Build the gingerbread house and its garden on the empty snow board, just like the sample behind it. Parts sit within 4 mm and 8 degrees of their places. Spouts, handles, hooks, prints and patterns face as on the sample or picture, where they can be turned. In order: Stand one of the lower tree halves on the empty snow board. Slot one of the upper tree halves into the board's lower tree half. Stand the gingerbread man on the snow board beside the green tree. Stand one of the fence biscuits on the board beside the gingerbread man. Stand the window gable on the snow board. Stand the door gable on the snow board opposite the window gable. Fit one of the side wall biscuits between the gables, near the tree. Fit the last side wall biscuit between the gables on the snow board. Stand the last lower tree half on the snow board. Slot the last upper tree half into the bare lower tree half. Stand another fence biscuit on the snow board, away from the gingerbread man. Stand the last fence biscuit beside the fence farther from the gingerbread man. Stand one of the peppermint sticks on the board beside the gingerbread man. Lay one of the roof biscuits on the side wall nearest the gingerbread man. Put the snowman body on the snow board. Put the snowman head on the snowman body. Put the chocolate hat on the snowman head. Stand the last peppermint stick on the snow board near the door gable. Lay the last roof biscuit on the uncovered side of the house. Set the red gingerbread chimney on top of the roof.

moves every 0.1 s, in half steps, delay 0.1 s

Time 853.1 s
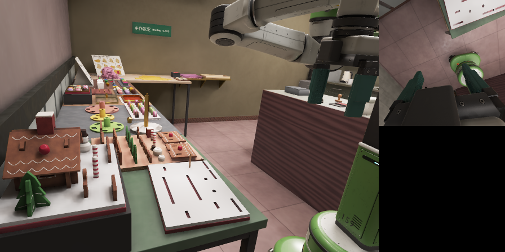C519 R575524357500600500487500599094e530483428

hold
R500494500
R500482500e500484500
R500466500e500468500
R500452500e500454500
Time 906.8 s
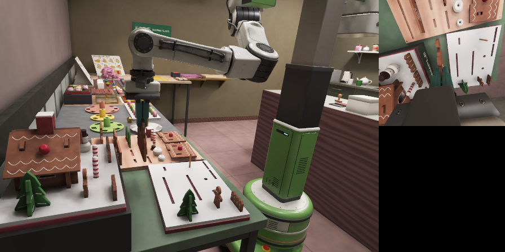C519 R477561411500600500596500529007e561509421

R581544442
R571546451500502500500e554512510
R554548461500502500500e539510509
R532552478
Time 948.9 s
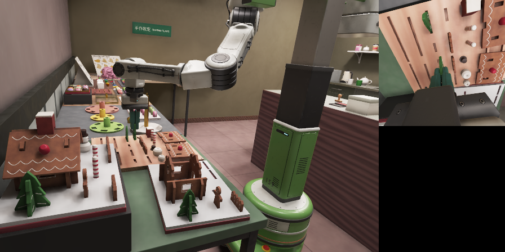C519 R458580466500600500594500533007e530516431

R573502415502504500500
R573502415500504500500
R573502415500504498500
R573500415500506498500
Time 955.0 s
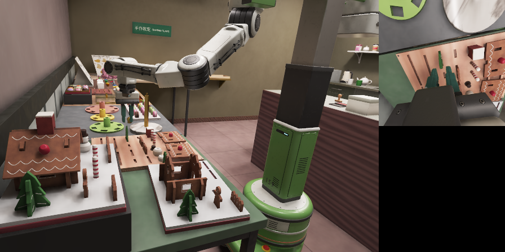C519 R443583494500600499594500534021e510519445

hold
hold
R499510496
R499522496
R499528496
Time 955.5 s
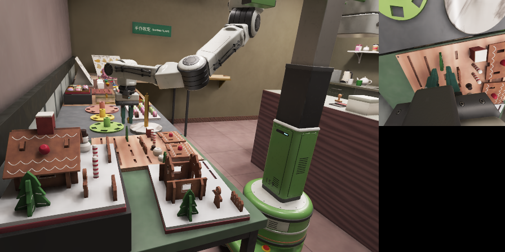C519 R443585494499600499594501535021e510520446

R500526500502500500500
R500516500
hold
hold
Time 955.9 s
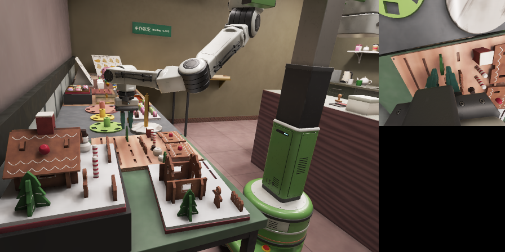C519 R443590494500600500594500535021e511522447

R500498502500500500487
hold
hold
hold
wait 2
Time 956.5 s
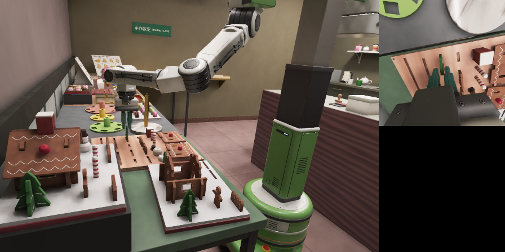C519 R443589494500600500594500535010e511522447

hold
hold
R501476498500498500500
R505456495500496500500
R515448478500484500500
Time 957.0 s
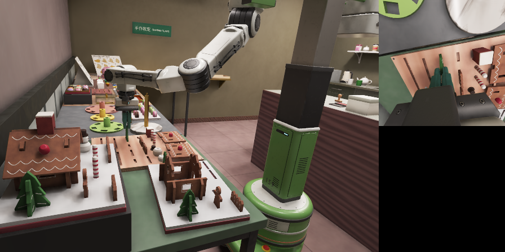C519 R443586493500600500593500536007e511520446

R530456460500474500500
R539468446500466500500
R542478443500464500500e553500465
R542482443500462498500
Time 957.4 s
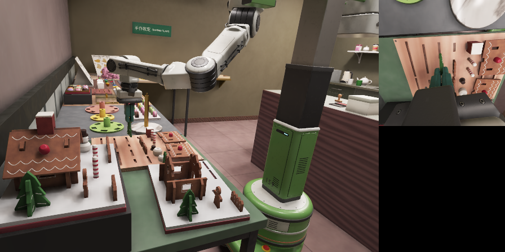C519 R449578485499600500585500553007e520520439

R542482443500462498500
R543484445500462500500
R540484443500462500500
R540482443500462500500
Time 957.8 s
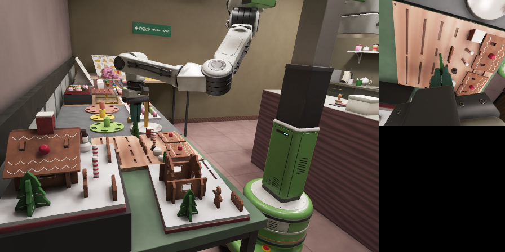C519 R457575474500600500570500572007e530521435

R542482443500464498500
R542482443500464498500
R542484443500464500500e556498485
R543484445500462500500e555490481
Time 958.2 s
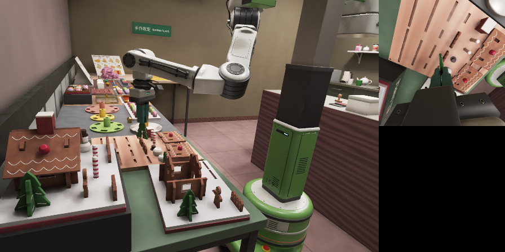C519 R466572462500600500548500588007e542522431

R542482443500462500500e552474476
R540482443500464500500e550474478
R542482443500464500500
R542484443500462498500
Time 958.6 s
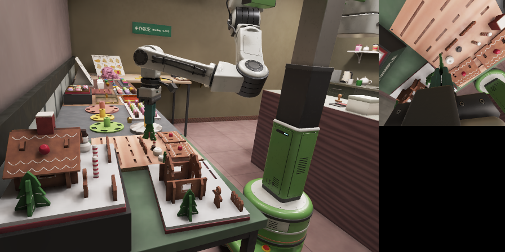C519 R474568450499600500522500597007e553518427

R540482443500462498500e549484491
R541482445500464500500e549468482
R543484445500464500500e551474488
R541494445500464500500e547494499
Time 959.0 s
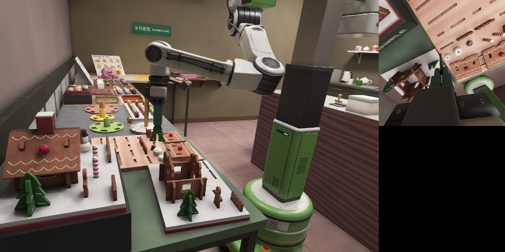C519 R483565439500600500495500600007e564515425

R534506451500468500500e541506507
R521526468500480500500e525514511
R509538488500492500500e513516511
R502530500
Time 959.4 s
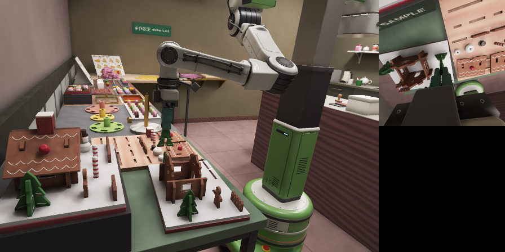C519 R490566429500600500474500596007e572515426

hold
hold
hold
R500502500
R500506500
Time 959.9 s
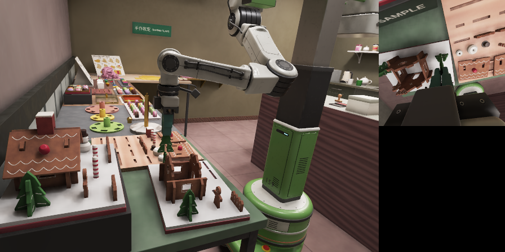C519 R490570429500600500473500596007e573517427

R500510500
R500510500
R500510500
R500512500
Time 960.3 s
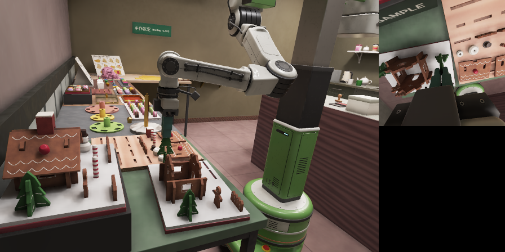C519 R490572429500600500473500596007e573518427

R500512500
R500510500
R502510500
R502512500
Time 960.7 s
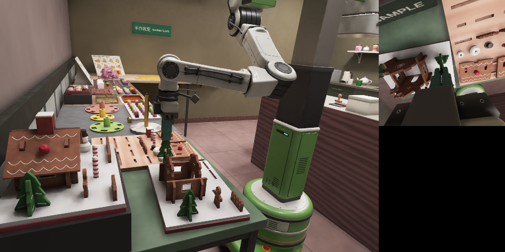C519 R490575428500600500473500596007e573519428

R500512500
R500510502
R500510502
R500510500
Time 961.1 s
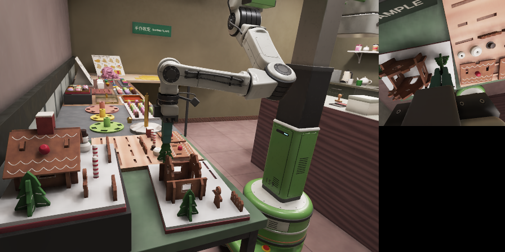C519 R490577429500600500473500596007e573520428

R500510500
R500510500
R500512500
R500512500
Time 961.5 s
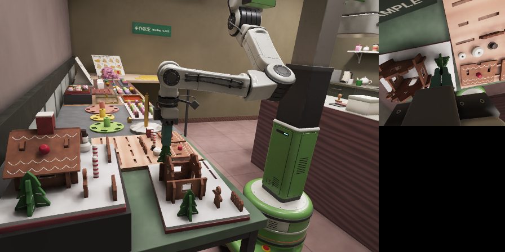C519 R490579428500600500473500596007e573521429

R500512500
R500510500
R500510500
R500510502
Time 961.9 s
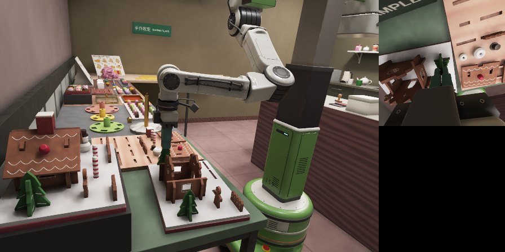C519 R490582428500600500473500596007e573522430

R500510502
R500510500
R500512500
R500512500
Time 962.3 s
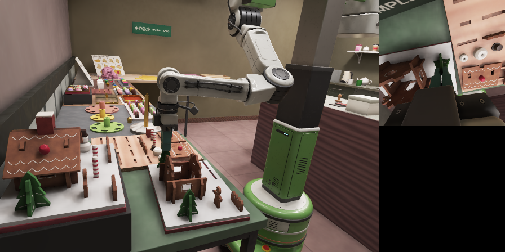C519 R490585429500600500473500596007e573523431

R500508500
R500506500
hold
hold
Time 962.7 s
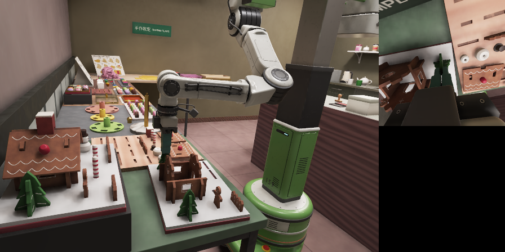C519 R490586428500600500473500596007e573524431

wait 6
R500500500500500500514
hold
hold
hold
hold
hold
R500488502
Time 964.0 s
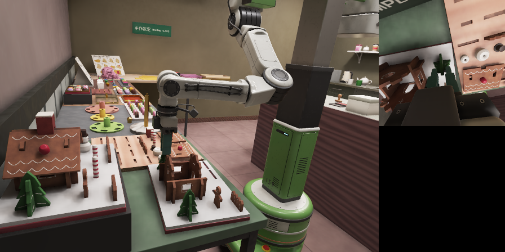C519 R490586428500600500473500596021e573524431

R499466504500502500500
R493456514500510500500
R483468531500524500500
R477488544500534500500
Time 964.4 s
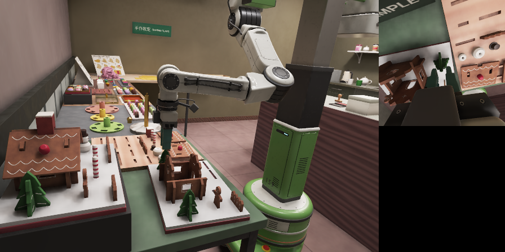C519 R489580431500600500478500598021e572521429

R474500549500538500500
R473506550500538500500
R473508550500540500500
R473508550500540500500
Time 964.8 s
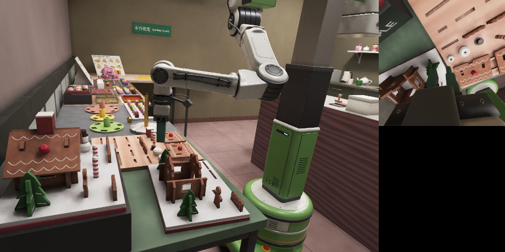C519 R484580439500600500502500600021e567521428

R473506550500538500500
R473506550500538500500
R474508549500540500500e456492496
R474508549500540500500e456490498
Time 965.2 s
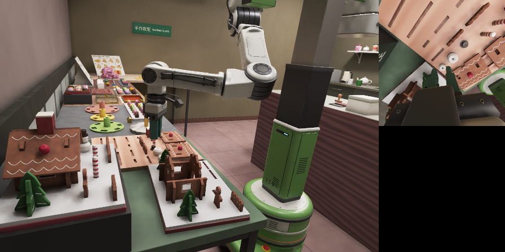C519 R479581450500600500530500595021e559521428

R473508550500538500500e455494500
R473508550500538500500
R473508550500538500500
R473506550500538500500
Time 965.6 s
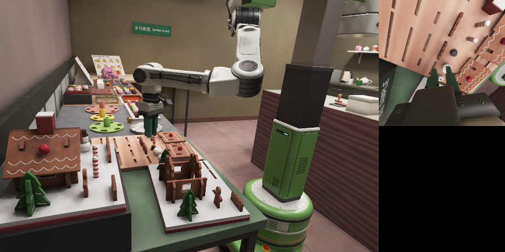C519 R472583461500600500559500581021e546519428

R474506549500538500500
R474506549502540500500
R473508550502540500500
R473510550500538500500
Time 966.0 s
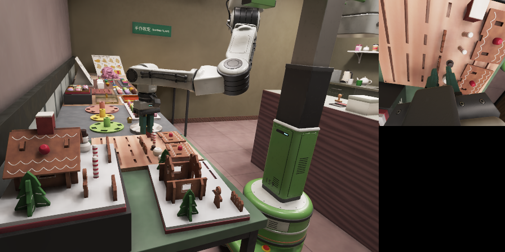C519 R467585472501600500579499561021e536519430

R473512551500538502500
R477520544500534502500
R484534530500524500500
R491536516500512500500
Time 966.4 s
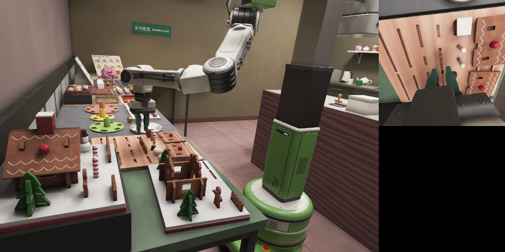C519 R461589481500600500592500539021e528519434

R497522505500504500500
hold
hold
R502514500
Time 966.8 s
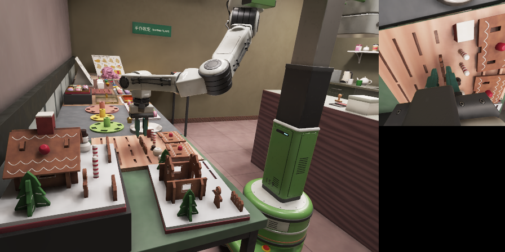C519 R461593482500600500594500535021e527521435

R502532500
R502540501
R500536502e500508508
R500522500
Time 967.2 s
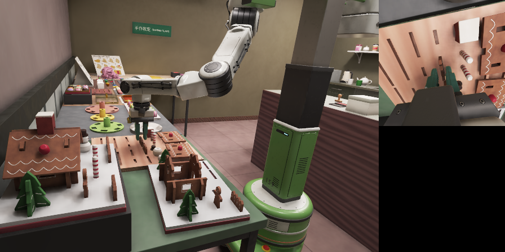C519 R461599483500600500593500536021e528523437

hold
hold
R500498500500502500487
hold
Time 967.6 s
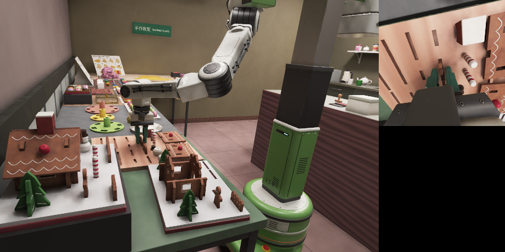C519 R461601482500600500593500536021e527523437

hold
hold
hold
hold
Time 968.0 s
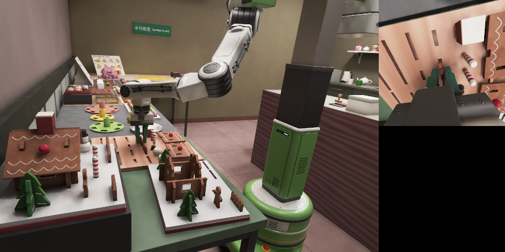C519 R461601482500600500594500535011e527523437

hold
hold
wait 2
R500478500
R504452499
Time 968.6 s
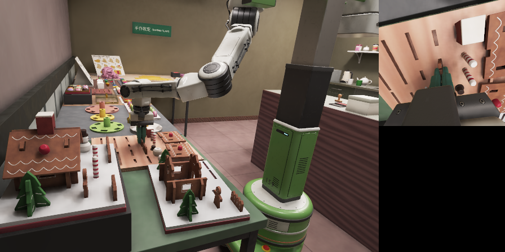C519 R461601482500600500594500535007e527523437

R514426491
R529416483
R551430465500502500500
R573456454
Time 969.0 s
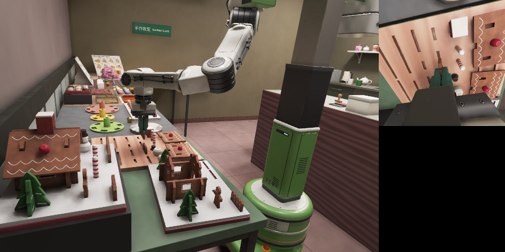C519 R465586480500600500594500535007e533516430

R588482445500502500500
R591500442500504500500e603478466
R591510442
R591512442500504498500
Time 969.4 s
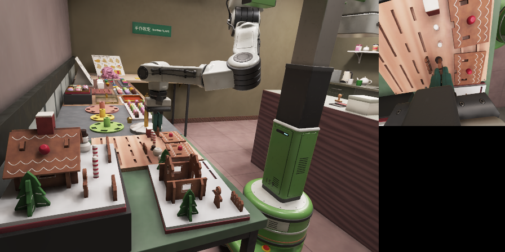C519 R481582470499600500594501533007e549513424

R591510442
R591510442500504500500
R591510442
R591510442500504500500
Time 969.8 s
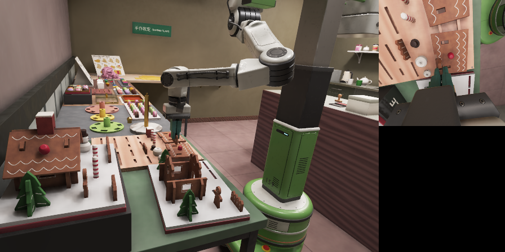C519 R502585456499600500595501530007e578506422

R591510440
R589512442501502498500
R579520451501502498500
R563530461
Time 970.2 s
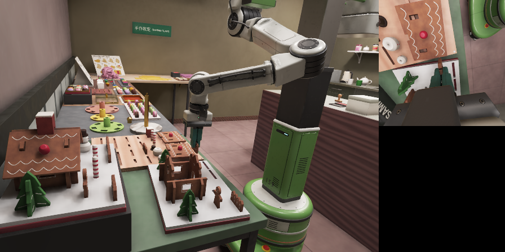C519 R519587445500600500596500529007e594500424

R537540475500502500500
R514542491
R502528500
hold
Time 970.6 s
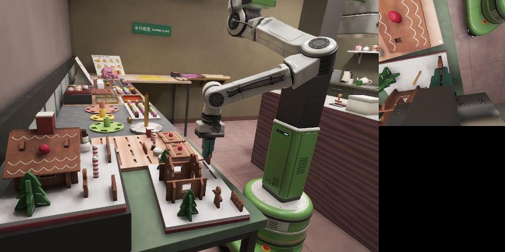C519 R528595440500600501596500527007e601500428

R500500500
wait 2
R500502500
R498506500498500500500
R498508499
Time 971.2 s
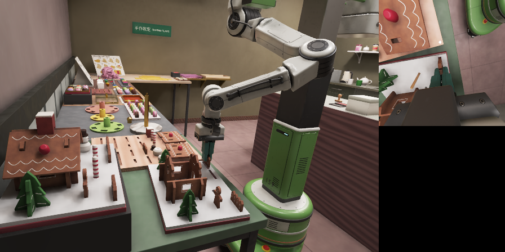C519 R528596439500600500596500527007e601501428

R500508500
R500508500
R500508500
R500508500
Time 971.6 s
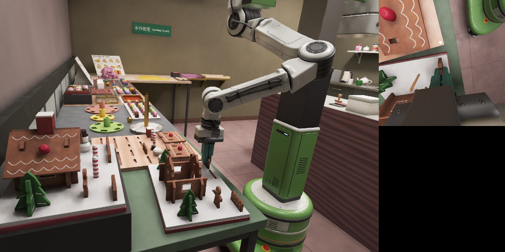C519 R527598439500600500596500527007e601502428

hold
R500502500
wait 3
R500500500500500500514
hold
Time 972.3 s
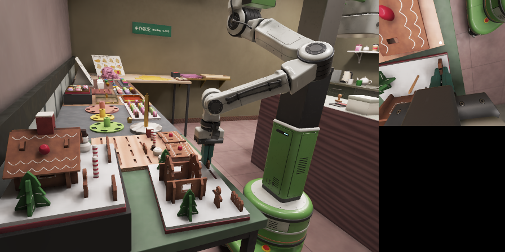C519 R527599439500600500596500527007e600503428

hold
hold
hold
hold
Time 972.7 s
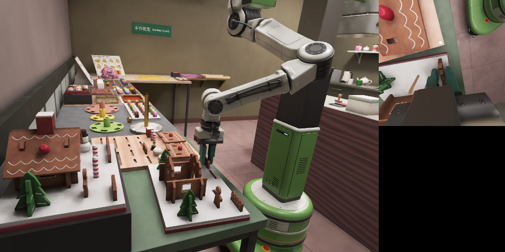C519 R527599439500600500596500527021e600503428

R500488502
R500466502
R485452506
R457450518500498500500
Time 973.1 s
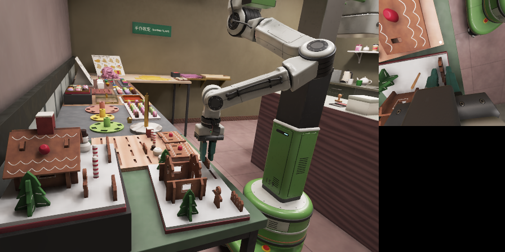C519 R527595440500600500596500527021e601501428

R431462529
R412478537500496500500
R405492541500496500500
R403496543500496500500
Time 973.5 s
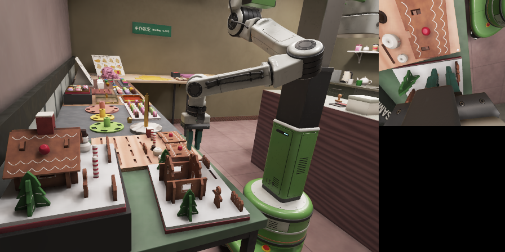C519 R509588447500600500595500530021e584504423

R403496541500496500500
R403496541500496500500
R401496542500496500500
R403496541500496500500
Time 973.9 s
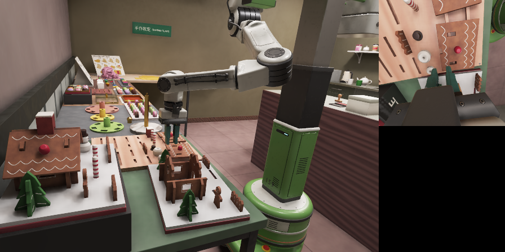C519 R489588455500600500595500532021e562510422

R403498541
R405502541500496502500
R423512532
R455530519
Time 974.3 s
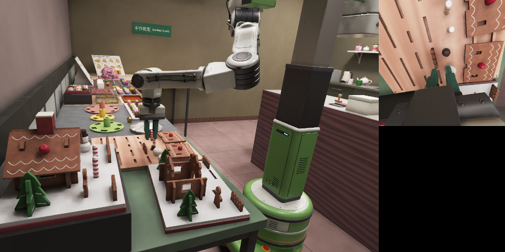C519 R471588463500600500594500535021e546513425

R481532508
R497518503
R500504500
hold
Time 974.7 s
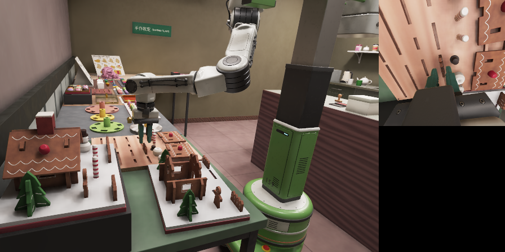C519 R467593465500600500594500535021e540517428

hold
R500514500
R500530500500498500500
R500538502
R500536502
